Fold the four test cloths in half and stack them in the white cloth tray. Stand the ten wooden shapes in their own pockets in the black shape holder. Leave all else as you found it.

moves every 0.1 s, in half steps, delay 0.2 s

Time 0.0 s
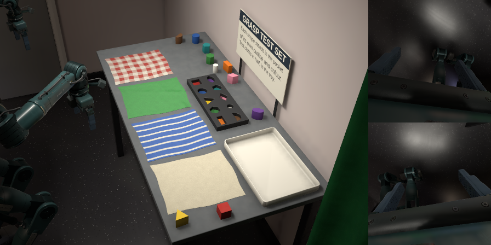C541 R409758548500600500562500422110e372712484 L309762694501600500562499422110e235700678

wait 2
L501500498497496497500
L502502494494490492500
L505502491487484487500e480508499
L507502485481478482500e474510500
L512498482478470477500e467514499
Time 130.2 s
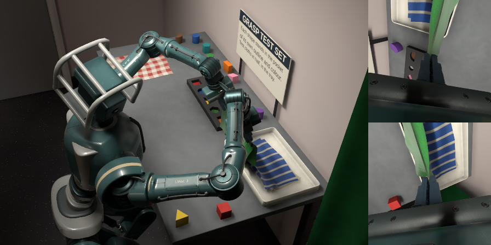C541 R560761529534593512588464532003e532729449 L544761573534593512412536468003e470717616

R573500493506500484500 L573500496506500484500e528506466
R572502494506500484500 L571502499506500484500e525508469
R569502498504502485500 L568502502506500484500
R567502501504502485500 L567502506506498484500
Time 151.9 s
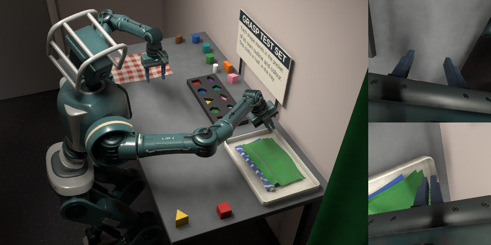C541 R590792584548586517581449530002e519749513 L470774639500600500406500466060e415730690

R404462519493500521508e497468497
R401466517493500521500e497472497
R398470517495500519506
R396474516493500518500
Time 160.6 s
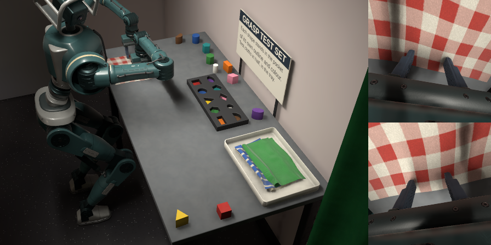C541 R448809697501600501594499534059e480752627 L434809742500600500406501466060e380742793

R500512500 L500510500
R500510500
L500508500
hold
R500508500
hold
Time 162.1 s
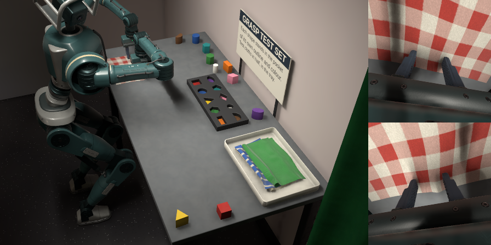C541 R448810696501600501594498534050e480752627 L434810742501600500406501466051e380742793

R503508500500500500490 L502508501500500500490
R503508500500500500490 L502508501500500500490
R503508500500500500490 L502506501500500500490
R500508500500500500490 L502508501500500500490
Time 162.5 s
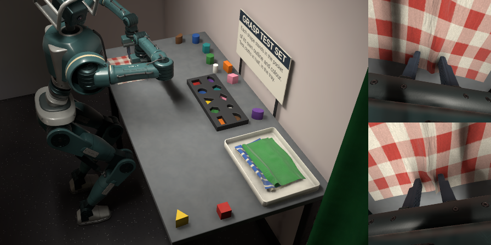C541 R448810696501600501594499535029e480752627 L434810742501600501406501466033e380742793

R500508500500500500490 L502508501500500500490
R503508500500500500490 L502508501498500499490
R501510498499500502492 L502508501498500499492
R501510498497500500494 L502508501500500500492
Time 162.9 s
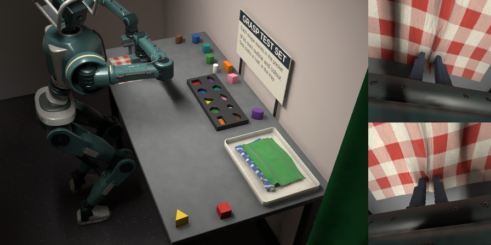C541 R448810697501600501594498534011e480752627 L434810742500600501406501466016e380742793

L502508501
R498508499
hold
hold
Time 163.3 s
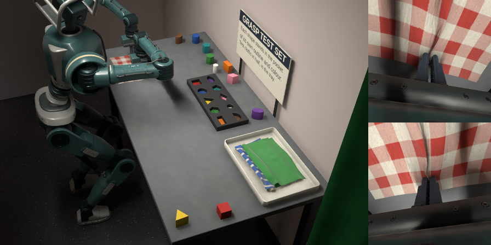C541 R448810697502600501594498535003e480752627 L434810742501600501406501466007e380742793

R500510497
L502506501
hold
R500508497 L502508501
hold
hold
R500510497
hold
hold
hold
hold
hold
hold
hold
R500508497
L502506501
R500510497
L502508501
hold
hold
hold
hold
hold
hold
hold
R500508497
hold
R500510497
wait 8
R500508497
hold
hold
R502500501500500500500 L502500501
hold
R500502500 L502502501500500500495
hold
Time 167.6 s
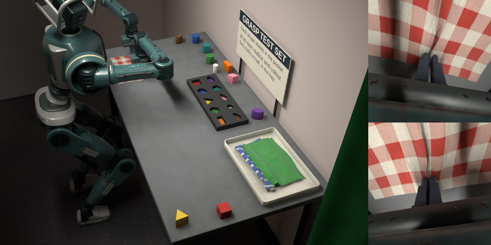C541 R448809697502600501594498535003e480752627 L434809742501600501406501466005e380742793

L500502500
hold
R500500500 L500500500
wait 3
R498504499500500500504 L502504501500500500510
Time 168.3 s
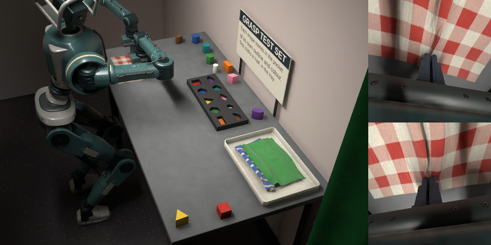C541 R448809697502600501594498535003e480752627 L434809742500600501406501466002e380742793

R497508497499500502505 L502506501497500500506
hold
R498506499499502502504 L499504502500500500503
L499504502500500500500
R500506497
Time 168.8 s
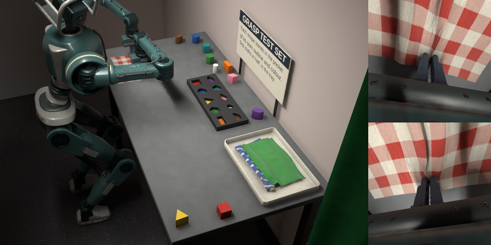C541 R448810697501600501594499535007e480752627 L434810742501600500406500466008e380742793

hold
hold
R497502497499500502504 L502500501499498502504
R497498497499500502510 L503496503502498501512
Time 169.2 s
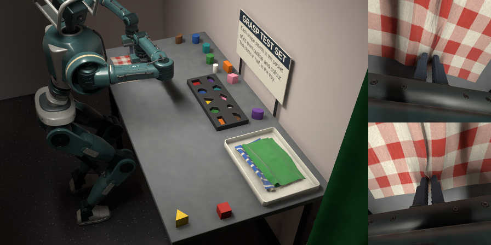C541 R448810697501600501594499534008e480752627 L434810742501600500406501466011e379742793

R497498497 L506494505502500501500
R495496496498500499506 L507494504500500500507
R493498496 L507498504500500500500
R493500499 L507502504
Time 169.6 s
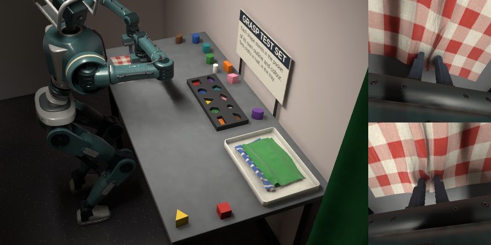C541 R447809696501600500594499534024e480752627 L435809743500600500406500465030e380742793

L504502501
hold
hold
hold
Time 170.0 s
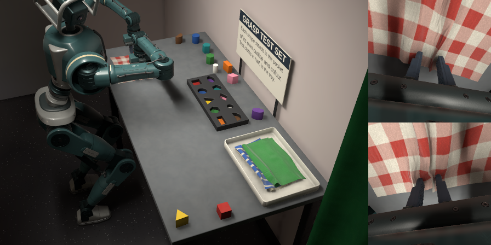C541 R446809696501600500594499534024e480752628 L436809743500600500406500465030e381742793

hold
R500496500 L500498500
R500492500502498501500 L500494500
R500490500 L500492500
R499492502502500501506 L501494498500502500505
R497492500500500500500 L503496500
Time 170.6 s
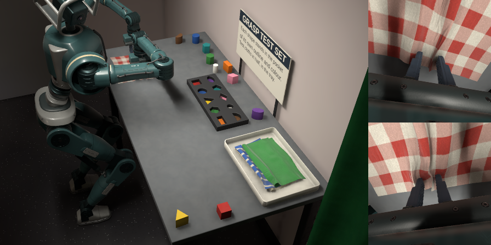C541 R446808696501600500594499535024e480751627 L436808743500600500406500465030e381741793

R496494499500500500513 L504496501498500499510
R491498498 L506498502
R491500498 L506500502
L504502501
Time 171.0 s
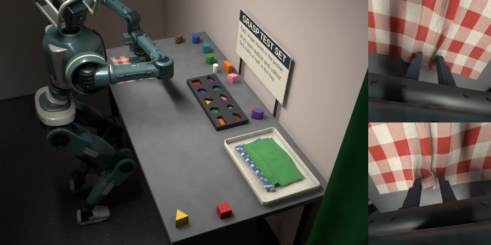C541 R446807696501600500594499535037e480751627 L436807743500600500406500466030e381741793

hold
hold
hold
hold
hold
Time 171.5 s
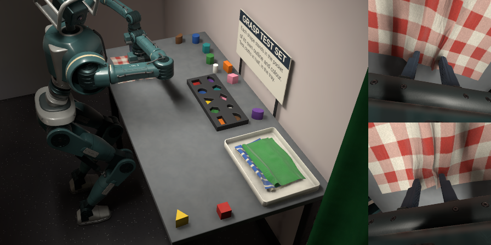C541 R444807695500600500594499535037e480751627 L437807743501600500406500466040e381741793

R500504500 L500502500
R498508499 L500504500502500501500
R498510499 L500506500
R501510498 L500508500
R501508498500500497500 L500508500501500498500
R500508500 L500506500
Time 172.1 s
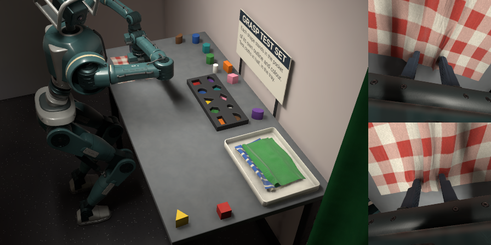C541 R444808695500600501594499535037e480752627 L437808743500600500406500466040e382742792

hold
hold
hold
R500502500 L500502500
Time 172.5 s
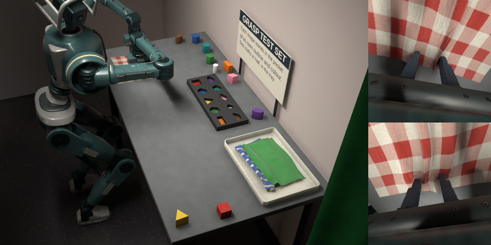C541 R444809695502600500594498535037e479752628 L437809743501600501406501466040e382742792

R500506500 L500504500
R501508498 L500508500
R501510498 L502508501
L500510500
R501508498
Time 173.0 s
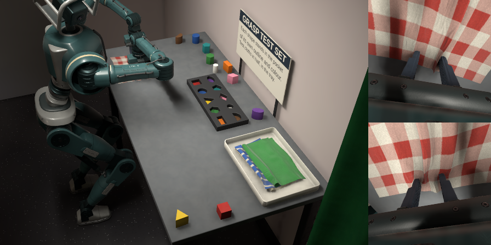C541 R444809695501600501594498535037e480752628 L437810743501600501406501466040e382742792

L500508500
hold
R501508498500500500490 L500506500500500500490
R501508498500500500490 L500506500500500500490
R501506498498500499490 L500508500499500502490
R500508500498500499490 L502506501499500502490
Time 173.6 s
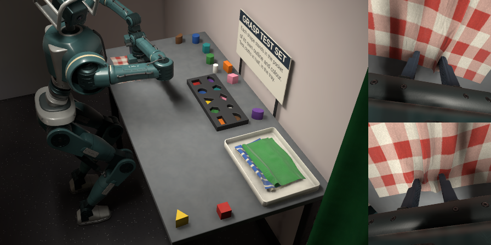C541 R444810695501600501594499535030e480752627 L437810743501600501406501466036e382742792

R500508500500500500490 L502506501500500500490
R503506500500500500490 L499508502500500500490
R503508500500500500492 L497508500500500500490
R503508500500502500494 L499508502499500502493
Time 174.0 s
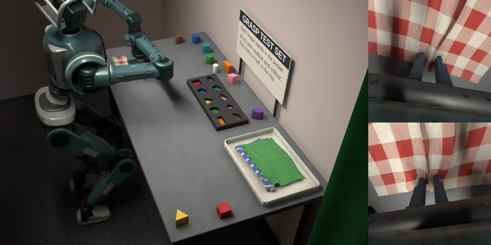C541 R444810695501600501594499535012e479752628 L438810743501600501406501466018e382742792

R501508498500502500495 L499508502499500502494
hold
hold
hold
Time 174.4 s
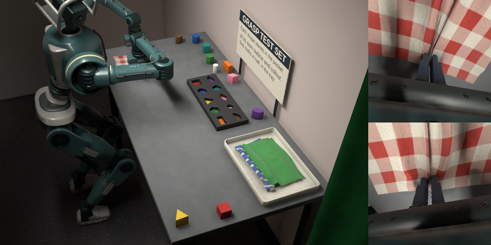C541 R444810695501600501594499534008e480752628 L437810743501600501406501466005e382742792

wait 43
R501506498 L500506500
R501504498 L500504500
hold
hold
hold
hold
hold
R503496500 L499494502
R504486501 L497486500
R504472501 L496472499
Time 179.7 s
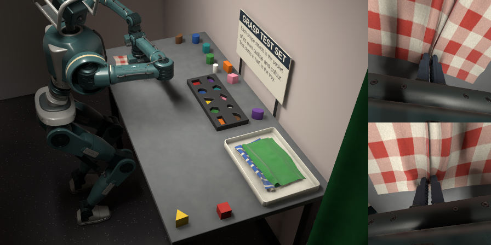C541 R444809695501600501594499534003e480752627 L437809743500600501406500466004e382742792

R506460502499500502500 L494460498
R509450502 L494450498
R506446502 L495448496
R506444502 L495446496
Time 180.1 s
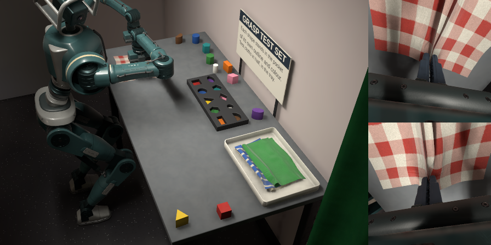C541 R446802696501600500594499534003e480749627 L436801743501600500406501466004e380740793

R506444502499498502500 L494446498
R507446504 L494446498499500502500
R506446502 L494446498
R506446502502500501500 L496446499e497474495
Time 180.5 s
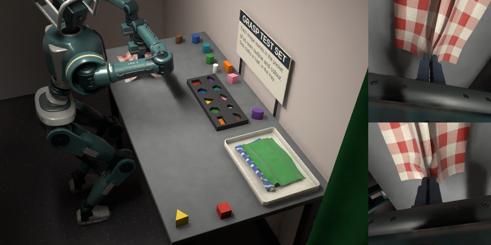C541 R447790696500600499594500535003e479743628 L435790742500600500406500466004e379736792

R507446501 L497446497
R510444500 L501446496
R513446497501500498500 L504448493
R518450491e496466486 L512450489501500498500
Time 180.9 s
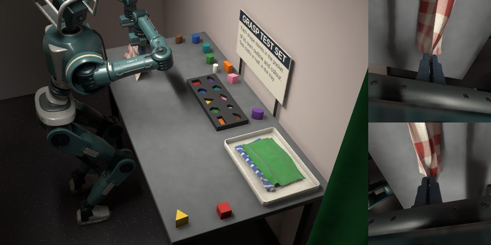C541 R449779696500600500594500535003e479738627 L434779741500600500406500466004e378731791

R524454486500500497500e495458478 L518454484501500496500
R531458481501500496500e494454469 L524458481
R533462478e495464468 L529464477501500496500
R535468477503500497500e498478467 L530468476
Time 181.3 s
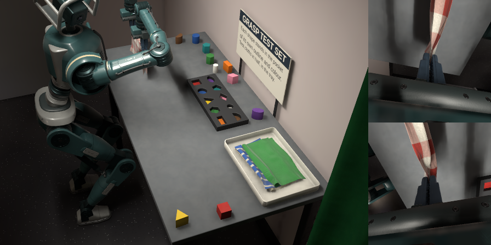C541 R453769694502600500594498535003e478729623 L437769738502600500406502466004e382727789

R532474477501500496500e497478469 L529474477503500497500
R524478483501500496500e493472474 L524480483
R517484488e494478479 L516486487501500496500
R509492495501500498500e496488489 L508494494500500497500
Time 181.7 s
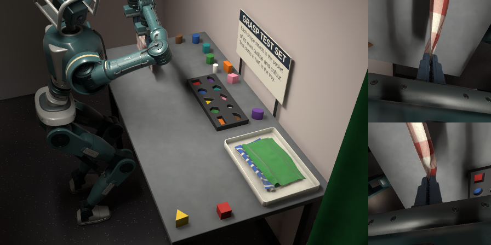C541 R460763689505600501594495535003e477724617 L443763734504600502406504466004e389722785

L503498500
hold
hold
hold
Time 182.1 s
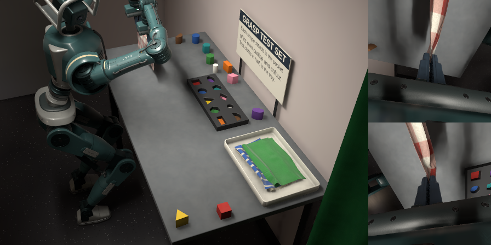C541 R461762689505600501594495535003e476723615 L444762733505600502406505466004e389722785

hold
hold
hold
hold
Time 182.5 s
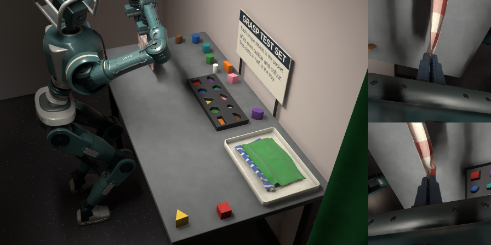C541 R461762689505600501594495535003e476723615 L444762733505600502406505466004e389722785

hold
hold
hold
hold
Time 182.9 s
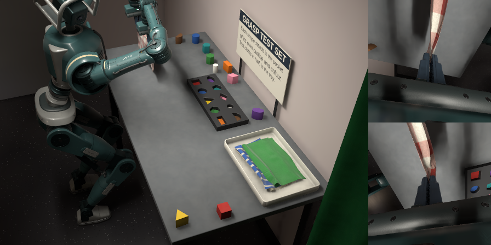C541 R461762689505600501594495535003e476723615 L444762733505600502406505466004e389722785

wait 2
B500498500
B500495500
B500492500
B500490500
B500488500
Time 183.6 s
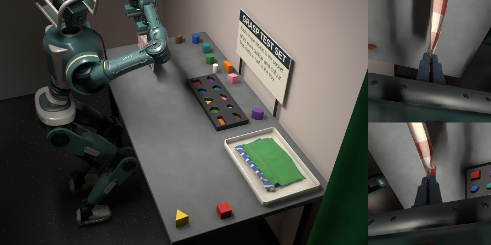C541 R461762688505600501594495535003e477723614 L445762732505600502406505466004e390722783

B500486500
B500484500
B500482500
B500480500
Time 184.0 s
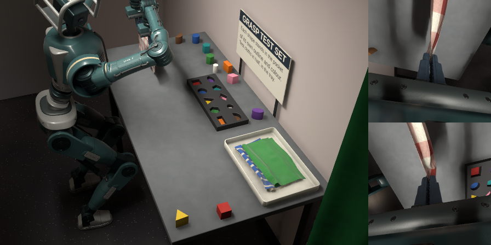C541 R463762683505600501594495535003e479723608 L447762727505600502406505466004e392722778

B500477500
B500475500
B500474500
B500472500
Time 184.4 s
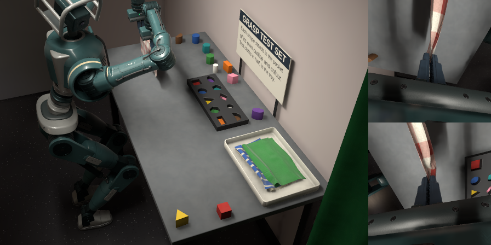C541 R466762676505600501594495535003e481723602 L449762720505600502406505466004e394722772

B500470500
B500469500
B500467500
B500466500
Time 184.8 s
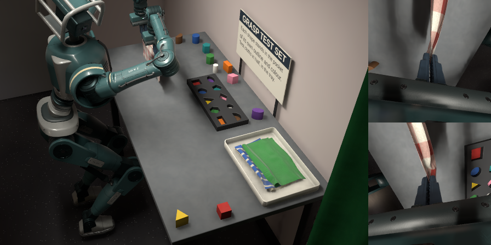C541 R470762663505600501594495535003e486723588 L454762708505600502406505466004e400722758

B500464500
B500463500
B500462500
B500461500
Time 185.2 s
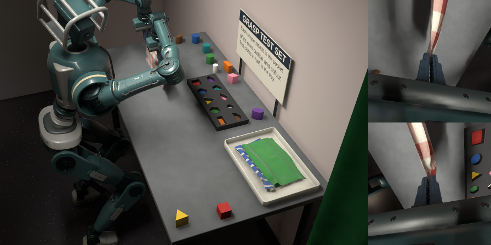C541 R476762650505600501594495535003e492723575 L459762695505600502406505466004e405722744

B500460500
B500459500
B499459500
B499458500
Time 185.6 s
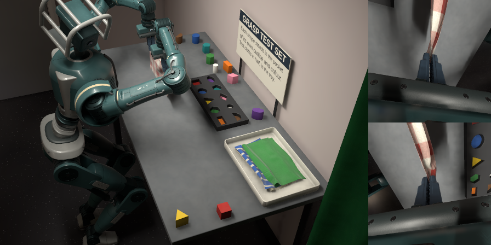C541 R481762635505600501594495535003e498723559 L465762679505600502406505466004e411722729

B500458500
B500457500
B500457500
B500458500
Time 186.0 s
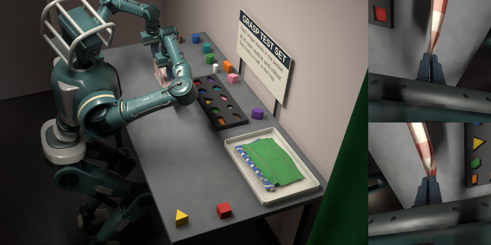C541 R487762618505600501594495535003e504723543 L471762663505600502406505466004e417722712

B500458500
B500458500
B500458500
B500459500
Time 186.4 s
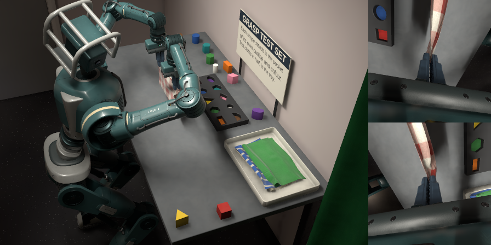C541 R493762604505600501594495535003e508723530 L476762648505600502406505466004e421722700

L500500500 B500460500
B500460500
B500461500
B500462500
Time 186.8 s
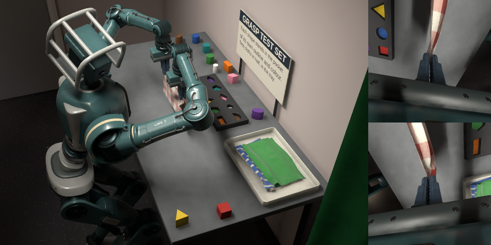C541 R500762586505600501594495535003e516723511 L483762630505600502406505466004e429722680

B500463500
B500465500
B500466500
B500468500
